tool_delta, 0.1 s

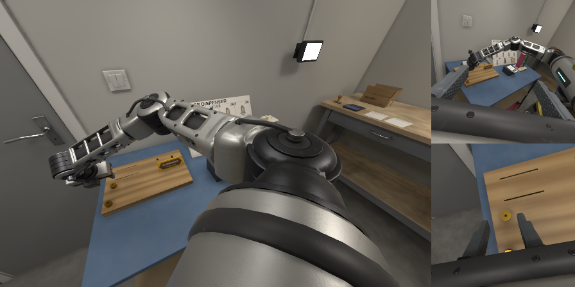R -439 448 371, -24 84 49, 90 0 43, 46. L -406 62 -175, 34 16 93, 94 -7 -33, 110. Base. Head -66 37. Camera 558, 0 60 80, 100 0 0

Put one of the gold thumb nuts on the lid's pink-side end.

R499500505 L500500500 B500500500 E501500
